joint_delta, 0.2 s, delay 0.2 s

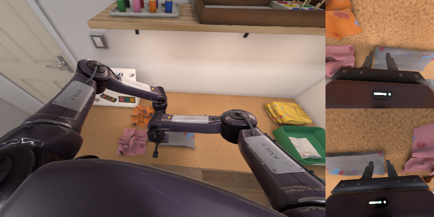R joints 67 -6 -108 83 -72 -34 167, 359 99 44, 23 0 -97, -21 98 -5, 36. L joints 86 22 -125 82 -54 14 -16, 440 115 44, -21 -10 -97, 21 -98 5, 36. Torso joints 807. Base. Camera 127 21 729, 57 15 -81, 26 -97 0

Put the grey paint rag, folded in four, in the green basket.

R483498484476530493476500 L476487495472514495492500
